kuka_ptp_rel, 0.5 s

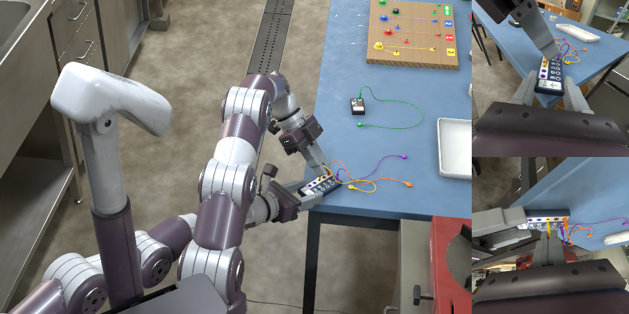R joints 42 54 1 67 143 -79 -53, 323 -598 54, -58 -28 -77, 43 -90 0, 4. L joints -69 80 19 16 136 14 41, 305 -552 17, 19 -95 -25, -98 -19 0, 49. Torso joints 611. Camera -773 171 1216, 68 -34 -65, -46 -89 -2

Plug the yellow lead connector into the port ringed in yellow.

R: PTP_REL {A1 -0.06, A2 0.35, A3 0.14, A4 -0.15, A5 -0.03, A6 0.24, A7 0.26}
R: GRIP(0.5)
L: PTP_REL {A1 0.00, A2 -0.08, A3 0.12, A4 -0.03, A5 0.03, A6 0.03, A7 -0.03}
L: GRIP(39.5)
